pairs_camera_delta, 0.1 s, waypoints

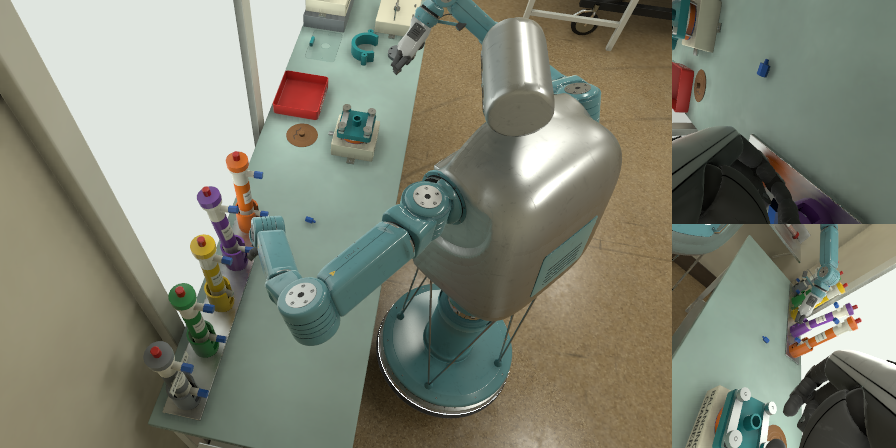R 182 -433 1483, -21 42 88, -60 66 -46, 15, tips 17 26 106, 17 68 108, 6 44 74. L -214 76 1365, -56 55 61, -31 55 -78, 0, tips 19 -40 107, 19 -52 108, 7 -43 74. Base. Camera 1254, 3 -55 -83

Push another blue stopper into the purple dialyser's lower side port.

R: position x=-2 y=+0 z=+1 rotation rx=+0.1 ry=+0.2 rz=+0.4 thumb thumb_x=-1 thumb_y=+0 thumb_z=+0 index index_x=+0 index_y=+0 index_z=+0 middle middle_x=+0 middle_y=+0 middle_z=-1 | L: position x=-12 y=-2 z=+2 rotation rx=+0.1 ry=-0.3 rz=+0.1 grip=+1 thumb thumb_x=+3 thumb_y=-23 thumb_z=-18 index index_x=+5 index_y=+22 index_z=-18 middle middle_x=+0 middle_y=+0 middle_z=-3 | base forward=+0 left=+1 turn_left=+0.0
